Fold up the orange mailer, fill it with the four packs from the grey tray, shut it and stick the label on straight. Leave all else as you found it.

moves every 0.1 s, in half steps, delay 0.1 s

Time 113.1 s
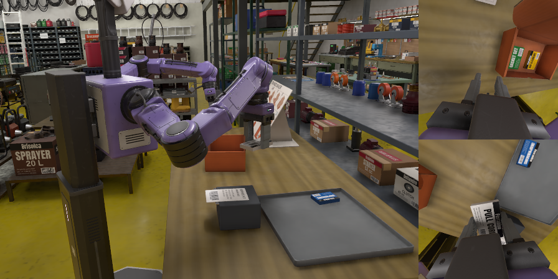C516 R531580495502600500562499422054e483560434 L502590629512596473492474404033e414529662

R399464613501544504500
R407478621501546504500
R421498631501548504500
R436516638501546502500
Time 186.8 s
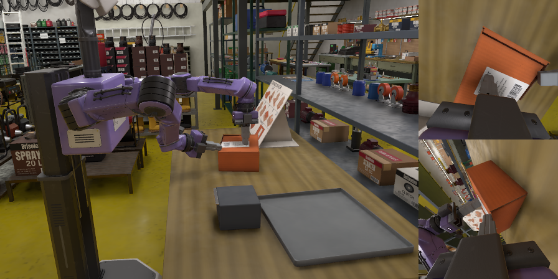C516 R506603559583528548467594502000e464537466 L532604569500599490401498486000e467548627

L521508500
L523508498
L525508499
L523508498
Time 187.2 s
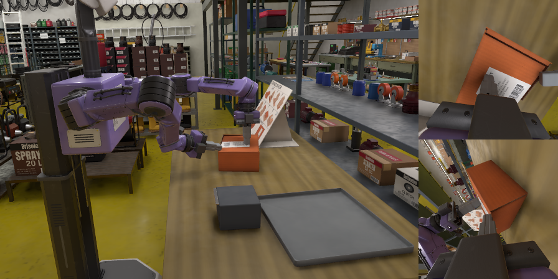C516 R506603559584528547468595502000e465537466 L534604569500599490401498486000e467549625

L519510499
hold
hold
hold
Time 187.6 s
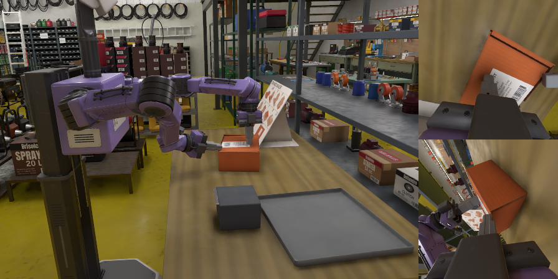C516 R507603559584528547468595502000e465537466 L536604569499599490401498485000e467549622

L507496498500512500500
L499486496500520500500
L473482499498520499500
L445488505
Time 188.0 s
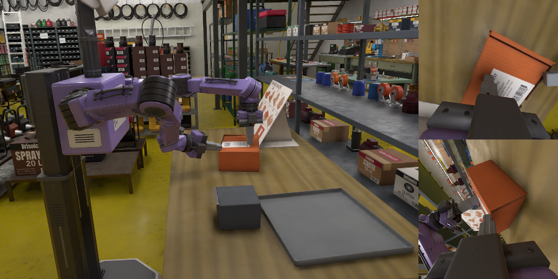C516 R507603559584528547467595502000e464537466 L536603569499600490400498491000e467549621

L426498510
L424506512e488494580
L440516508e490506557
L459522507
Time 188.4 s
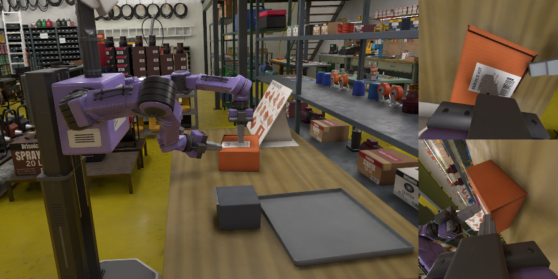C516 R507603559583528548467595502000e464537466 L526602570499599489400499496000e466546634

L470522504
L474518503
L472510504
L467512505
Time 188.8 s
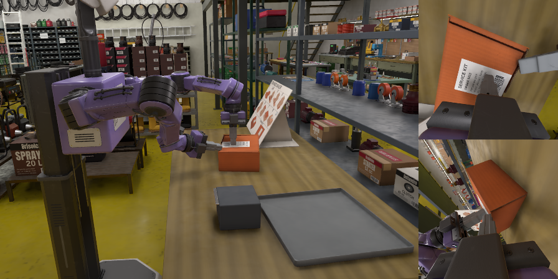C516 R506603559583528548467595502000e465537466 L519604571500599489400499495000e465547640

L463512504
L466512503
L475512501
hold
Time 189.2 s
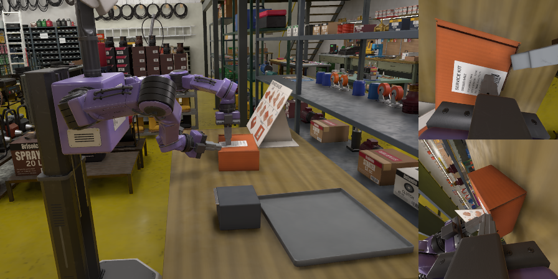C516 R506603559583528548467595501000e464537466 L514605572501599490400500496000e463546644

hold
hold
hold
R505498495 L498496501
R505482491 L499482504
